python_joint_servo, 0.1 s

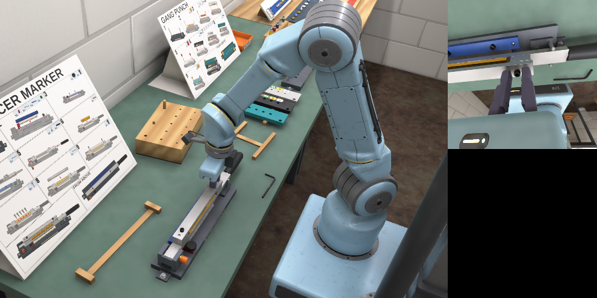R joints -43 21 -37 134 15 37 151, 403 70 947, 0 0 -100, 10 -100 0, 17. Torso joints 518. Base. Camera 85 862 1717, 28 -73 -62, -90 -42 9
arm.servo_j([-0.742, 0.370, -0.645, 2.330, 0.264, 0.639, 2.638])
arm.gripper.move(0.017)
torso.move(0.518)
base.move(0.000, 0.000, 0.000)

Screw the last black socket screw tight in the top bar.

arm.servo_j([-0.660, 0.354, -0.545, 2.324, 0.199, 0.625, 2.365])
